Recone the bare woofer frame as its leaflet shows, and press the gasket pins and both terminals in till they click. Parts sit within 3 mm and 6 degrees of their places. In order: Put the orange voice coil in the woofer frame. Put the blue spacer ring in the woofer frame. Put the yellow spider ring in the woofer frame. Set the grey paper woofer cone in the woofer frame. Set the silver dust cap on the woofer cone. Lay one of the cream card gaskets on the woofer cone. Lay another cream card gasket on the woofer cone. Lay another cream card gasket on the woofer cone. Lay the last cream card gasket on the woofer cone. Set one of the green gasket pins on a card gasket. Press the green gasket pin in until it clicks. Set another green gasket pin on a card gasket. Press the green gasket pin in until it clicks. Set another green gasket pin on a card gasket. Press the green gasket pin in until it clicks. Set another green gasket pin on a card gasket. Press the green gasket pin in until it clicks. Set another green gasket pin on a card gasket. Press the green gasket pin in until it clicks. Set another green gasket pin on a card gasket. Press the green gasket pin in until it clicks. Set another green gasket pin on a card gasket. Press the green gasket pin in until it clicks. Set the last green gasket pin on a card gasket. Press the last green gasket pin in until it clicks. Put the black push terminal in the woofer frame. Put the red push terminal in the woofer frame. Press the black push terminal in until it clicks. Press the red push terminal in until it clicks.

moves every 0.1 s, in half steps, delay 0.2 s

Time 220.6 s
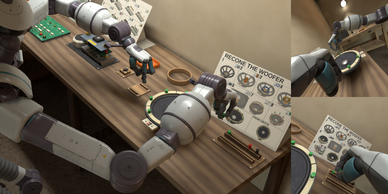C537 R587752556506600505576493564001t522549653i534567654m509574655e494731453 L508752616521594472423533554000t529446600i526441653m508445593e385702711

R377498491500480502500e466506436
R373502490500480502500
R371504492500478504500 L500502500
R373502492500478504500
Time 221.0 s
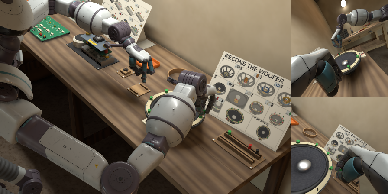C537 R564748555506600505567492574001t521549653i533567654m509574655e488731440 L508752616521594472423533554000t529446600i526441653m508445593e385702711

R379504491500480504500
R399518492500484504500e472496460
R426530494500486504500
R460536498
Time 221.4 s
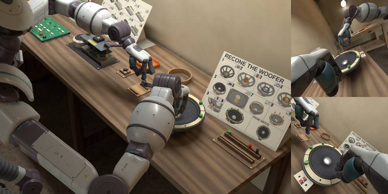C537 R538749553505600506555492583001t521549653i533567654m509574655e480732428 L508752616521594472423533554000t529446600i526441653m508445593e385702711

R484536499
R496524500t500506498i500499500m500495498
Rt499505498m500496498
Ri500499500
